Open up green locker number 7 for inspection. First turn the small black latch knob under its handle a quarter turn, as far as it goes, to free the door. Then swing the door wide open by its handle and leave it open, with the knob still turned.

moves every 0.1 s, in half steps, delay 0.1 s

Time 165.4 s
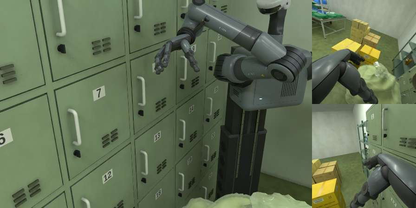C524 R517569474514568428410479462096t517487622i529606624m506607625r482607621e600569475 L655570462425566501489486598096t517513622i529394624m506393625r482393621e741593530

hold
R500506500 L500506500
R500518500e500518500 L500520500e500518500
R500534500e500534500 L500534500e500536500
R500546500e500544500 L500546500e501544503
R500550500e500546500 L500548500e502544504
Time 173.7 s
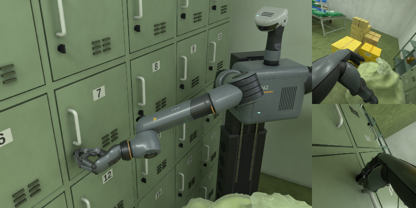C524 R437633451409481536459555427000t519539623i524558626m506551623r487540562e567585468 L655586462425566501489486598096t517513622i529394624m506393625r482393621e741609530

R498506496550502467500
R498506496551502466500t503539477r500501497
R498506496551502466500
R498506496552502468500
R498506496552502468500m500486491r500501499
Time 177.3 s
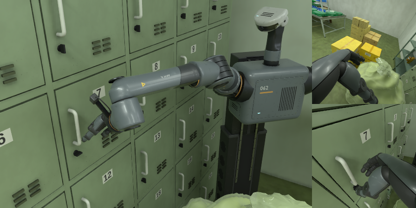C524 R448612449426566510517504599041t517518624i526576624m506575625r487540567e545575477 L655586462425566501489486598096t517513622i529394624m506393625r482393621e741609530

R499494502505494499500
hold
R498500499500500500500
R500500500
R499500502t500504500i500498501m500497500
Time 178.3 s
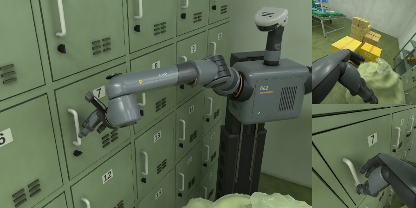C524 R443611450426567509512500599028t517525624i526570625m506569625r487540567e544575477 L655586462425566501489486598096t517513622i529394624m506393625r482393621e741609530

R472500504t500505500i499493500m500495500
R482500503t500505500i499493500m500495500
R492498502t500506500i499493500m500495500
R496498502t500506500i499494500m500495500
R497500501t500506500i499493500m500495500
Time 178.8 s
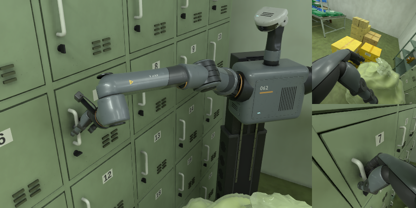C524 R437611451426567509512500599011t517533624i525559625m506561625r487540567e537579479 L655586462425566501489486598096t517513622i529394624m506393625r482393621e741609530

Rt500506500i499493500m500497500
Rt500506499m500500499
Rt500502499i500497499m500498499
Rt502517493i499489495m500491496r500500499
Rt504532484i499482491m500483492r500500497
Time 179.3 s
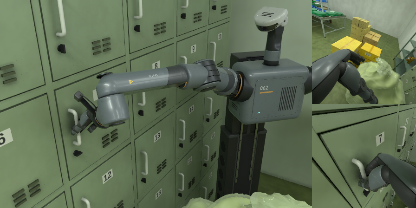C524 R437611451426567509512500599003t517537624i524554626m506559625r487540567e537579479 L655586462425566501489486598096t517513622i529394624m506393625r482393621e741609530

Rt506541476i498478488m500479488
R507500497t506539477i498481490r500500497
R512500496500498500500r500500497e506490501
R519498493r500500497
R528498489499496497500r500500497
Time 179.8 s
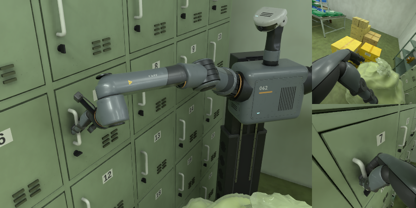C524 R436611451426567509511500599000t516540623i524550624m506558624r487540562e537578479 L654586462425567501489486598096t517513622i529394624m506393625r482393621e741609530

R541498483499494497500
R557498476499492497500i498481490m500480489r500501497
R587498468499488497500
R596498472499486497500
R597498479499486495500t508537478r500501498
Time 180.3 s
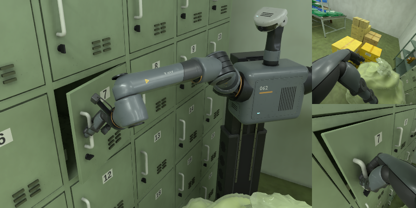C524 R450611445427568502503500600000t515541622i524550624m506558624r487541558e547572477 L656587462425566501489486598096t517513622i529394624m506393625r482393621e742609530

R593500489499488495500e584450516
R598500501501490494500e583450525
R607498509501492494500e582456531
R612498519501494494500e580462537
R612498528501496494500e576466541
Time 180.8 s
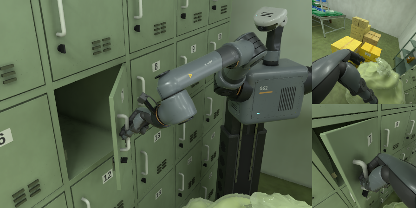C524 R478611443430572494492500600000t515541622i524548623m506558624r487542556e572559482 L654587461425567501489486598096t517513622i529394623m506393625r482393621e741609530

R606498538500500493500e579474543
R598498547500502493500t510537478m500479487r500501500
R595498555501504494500e558470559
R593498563501506494500e537462569
R588498572501508494500e520458575
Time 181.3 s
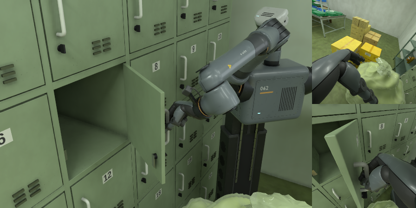C524 R507611453434575493490500600000t514542622i524547623m506557624r486543556e593551496 L655587461425567501489486598096t517513622i529394623m506393625r482393621e741609530

R582498573501510494500e512460577
R570496573501510494500t512535479m500481489e504464575
R560496567499512495500t512533480e497468571
R547498557499512495500i499482490m500484490e496476556
R539498544500508496500t509532480i498481490m500484490e492482544
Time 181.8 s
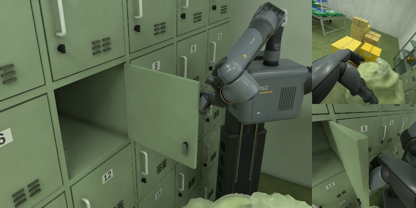C524 R526611473437577499499501600000t514546621i524548623m506553623r486543556e596541517 L655586462425567501489486598096t517513622i529394623m506393625r482393621e741609530

R528498531502508497500t509533480e491488530
R521498520501508494500m500483490
R514500511
hold
hold
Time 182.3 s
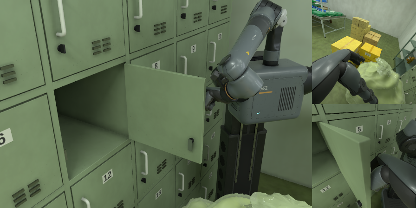C524 R530611479436577498499502600000t513545621i523546623m506553624r486543556e597539526 L654586462425567501489486598096t517513622i529394623m506393625r482393621e741609530

hold
R511500502503510490500t510533480i499484491m500484489
R514500504t507519490i500496498m500495495r500499502
R516500505505510489500t504489501i502521503m500516500r500497506
R519500504503510488500t502465503i503535503m500529501r500498506
R518498501t501461502i503535501m500527501r500499506
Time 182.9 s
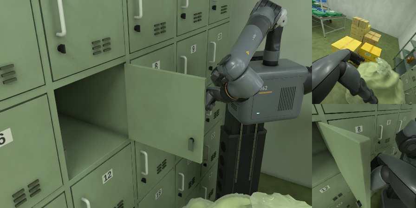C524 R531611480437577499500501600000t515543622i524551624m506556624r487542559e597538526 L654586462425567501489486598096t517513622i529394623m506393625r482393621e741609530

R513498501502506492500t500464499m500521500r500500506
R507502500502504489500t501485498m500509499
R505504499502502489500t501498499m500504500
R512504500501502487500t500504500e500498500
R523504500500504481500t500504501e506502501
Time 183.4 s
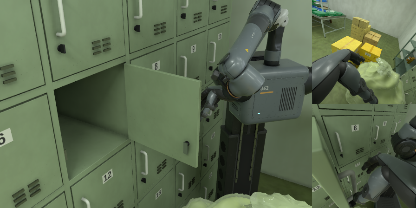C524 R535611480443582502503500600066t517503623i527586625m506586624r487540567e595538526 L655586462425566501489486598096t517513622i529394623m506393625r482393621e741609530

R534504497498506473500e505502499
R540506492497508470500e493498496
R539508486498512468500e489498487
R534510479498516468500e497506475
R531510468494520471500e508514460
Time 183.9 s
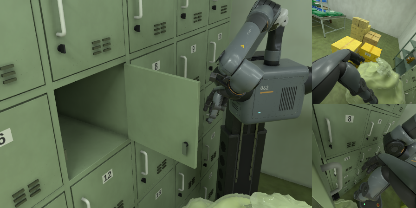C524 R545613479465594504510500599063t517507624i527586625m506587625r487540567e595538525 L655586462425566501489486598096t517513622i529394623m506393625r482393621e741609530

R529508457495522474500e506516452
R526506446495524478500e504524439
R522506436494528482500e502528436
R514504431494528487500e495530434
R507504430496526491500
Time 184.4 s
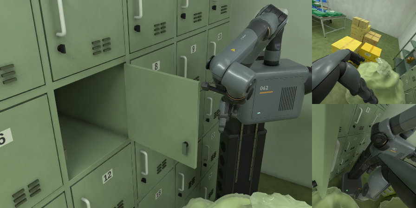C524 R553615466488599504532500595062t517507624i527586625m506587625r487540567e596543511 L655586462425566501489486598096t517513622i529394623m506393625r482393621e741609530

R505502438497522493500e488528446
R503502445496518495500
R502500462497512498500
R502500478498506499500
hold
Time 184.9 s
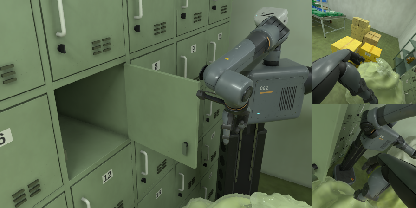C524 R555616449495600503549500587062t517507624i527586625m506587625r487540567e593550497 L655586462425567501489486598096t517513622i529394623m506393625r482393621e741609530

R500500500
hold
hold
hold
Re487490506
Re472482511
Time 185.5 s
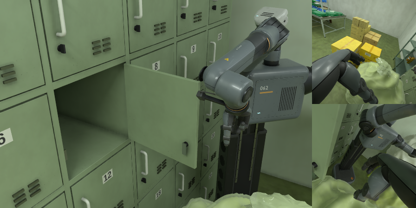C524 R555616449495600502550500587062t517507624i527586625m506587625r487540567e592550497 L655586462425566501489486598096t517513622i529394623m506393625r482393621e741609530

Re469480512
R498498508502500504500
R498494515505502510500
R500488528510502518500
R497484540515502525500
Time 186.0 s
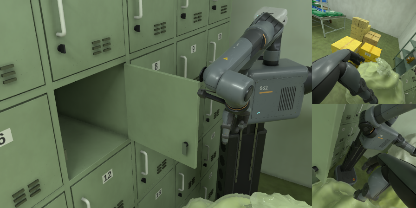C524 R554615451490599505550500586062t517507624i527586625m506587625r487540567e589547499 L655586462425567501489486598096t517513622i529394623m506393625r482393621e741609530

R491484546517502529500e534502518
R485486547519502530500e518496520
R478488545519502530500e502488520
R470488542519502530500e498490515
R463490541519502530500e500496507
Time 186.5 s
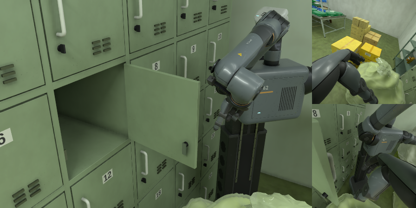C524 R550611464464591522552501585062t517507624i527586625m506587625r487540567e595546504 L655586462425566501489486598096t517513622i529394623m506393625r482393621e741609530

R459492541519502530500e504502500
R462494536517502526500e499502497
R465496528514502520500e497502493
R470498519510502515500e498504492
R475500515507502511500e501506491
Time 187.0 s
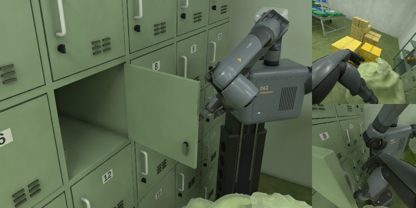C524 R539609474444575535554500584062t517507624i527586625m506587625r487540567e595546505 L655586462425566501489486598096t517513622i529394623m506393625r482393621e741609530

R478500513506502509500
R481498512505502508500
R484500511503500507500
R488500509504500505500
R495500511e497494505
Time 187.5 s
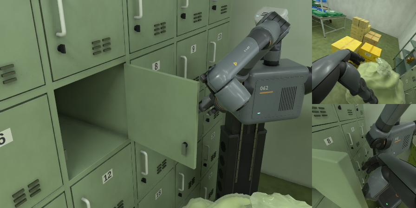C524 R533609477439569539555500584063t516507624i527586625m506587625r487540567e595547503 L655586462425566501489486598096t517513622i529394623m506393625r482393621e741609530

R504500516500496500500e496486519
R512500526500492500500e505484534
R519500535500492500500e506482541
R520500536500492500500t501501500e505480543
R515500533500492500500t501502499e498480541
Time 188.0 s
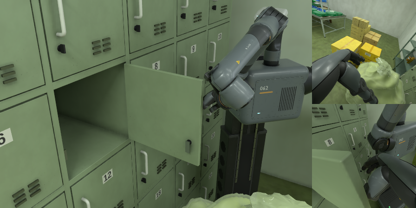C524 R536609484437568537550500587063t516506624i527586625m506587625r487540567e596544509 L655586462425566501489486598096t517513622i529394623m506393625r482393621e741609530

R512500526500494500500e498486534
R507500519500496500500t502502499
R504500512501498498500
R505498508501498498500t502503500
R504498505
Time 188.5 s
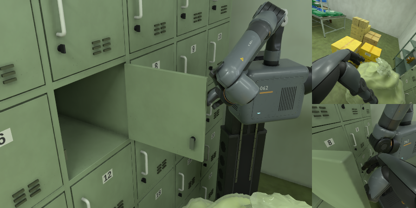C524 R538609489435568533545500589064t517506623i527586625m506587625r487540567e597540518 L655586462425566501489486598096t517513622i529394623m506393625r482393621e741609530

Rt501504501
hold
hold
R504500498498500496500t501504500
R510498495495500492500
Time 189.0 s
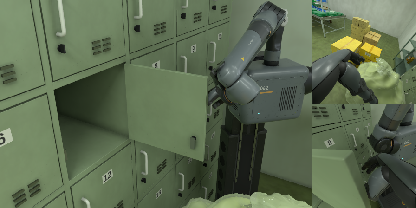C524 R539609489435568533545500589062t517507624i527586625m506587625r487540567e597540518 L655586462425566501489486598096t517513622i529394623m506393625r482393621e741609530

R522496487492502486500e503498507
R537496478489502479500
R554496469486500473500t497503500e499496513
R557496467485500470500t497501500e503498511 L507502497
R552500464484502469500t499498500e504500505
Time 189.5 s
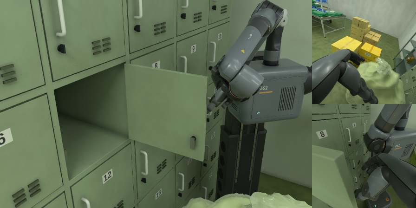C524 R548608484449582526546500589060t518510624i527586625m506587625r487540567e596539521 L655586462425567501489486598096t517513622i529394623m506393625r482393621e741609530

R547502461484502469500e498500499
R543504456485502470500t500498500e496502491 L495498501
R543506451484502472500e495502485
R541508448485502475500e497506477 L503500499
R538508446487502476500e503512469
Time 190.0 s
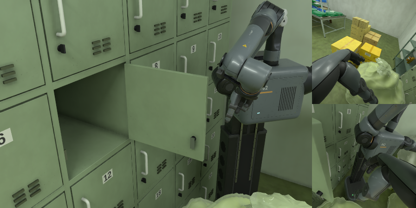C524 R562610471474596513547500588062t517508624i527586625m506587625r487540567e596540519 L654586462425567501489486598096t517513622i529394623m506393625r482393621e741609530

R529508448489502479500e501512468
R521508454491502483500e501512471
R512508468493502489500e501510479
R507504481495502492500 L497500501
R504500493498500496500
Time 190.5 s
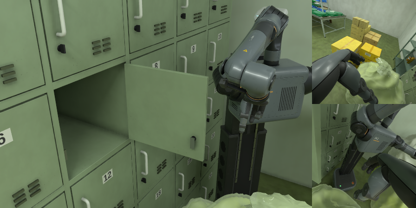C524 R569612459490599506549500587062t517508624i527586625m506587625r487540567e597543511 L655586462425567501489486598096t517513622i529394623m506393625r482393621e741609530

hold
R500500500
hold
hold
hold
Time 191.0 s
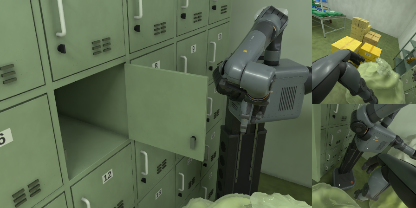C524 R569612458491599505548500587062t517508624i527586625m506587625r487540567e596543510 L655586462425566501489486598096t517513622i529394623m506393625r482393621e741609530

hold
hold
hold
hold
hold
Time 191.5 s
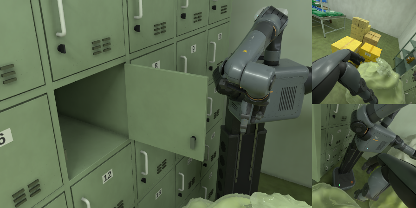C524 R569612458491599505548500587062t517508624i527586625m506587625r487540567e596543510 L655586462425566501489486598096t517513622i529394623m506393625r482393621e741609530

hold
hold
hold
hold
hold
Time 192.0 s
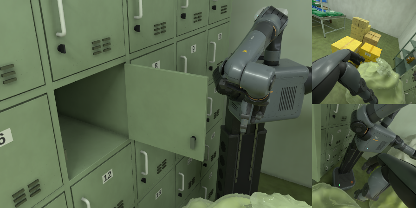C524 R569612458491599505548500587062t517508624i527586625m506587625r487540567e596543510 L655586462425566501489486598096t517513622i529394623m506393625r482393621e741609530

done
